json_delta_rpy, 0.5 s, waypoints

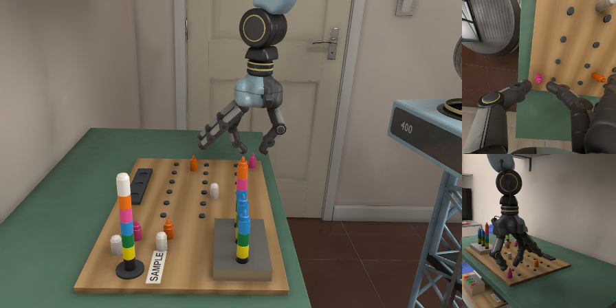R 427 -271 71, 2 0 -100, 100 -9 2, 28, tips 0 -26 176, 30 125 156, 0 25 178, -30 124 157. Camera 679 599 425, -20 -90 -39, -98 21 3

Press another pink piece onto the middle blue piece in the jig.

{"arm": {"position": {"x": 0.2, "y": 0.6, "z": -30.4}, "rotation": {"roll": -0.2, "pitch": -0.5, "yaw": 0.0}, "grip": 0.10, "thumb": {"thumb_x": 0.0, "thumb_y": 6.5, "thumb_z": 0.0}, "index": {"index_x": 0.0, "index_y": 0.2, "index_z": -0.5}, "middle": {"middle_x": 0.0, "middle_y": -6.7, "middle_z": 0.0}, "ring": {"ring_x": 0.0, "ring_y": 0.2, "ring_z": 0.4}}}
